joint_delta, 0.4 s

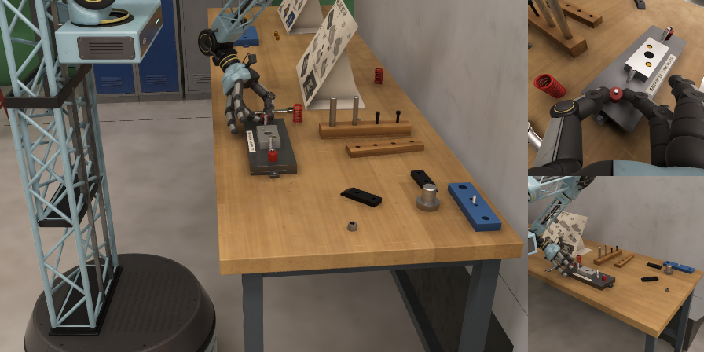R joints -1 74 39 136 70 -96 96, 470 88 50, 52 -60 -61, -74 -67 3, 18, tips 0 -22 175, 30 96 176, 0 19 177, -30 95 176. Torso joints 677. Base. Camera 517 -1674 775, -2 88 -47, 100 2 -1

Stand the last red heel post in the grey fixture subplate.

R498503498498498501501485t500512496i500500500m500482494r500500500
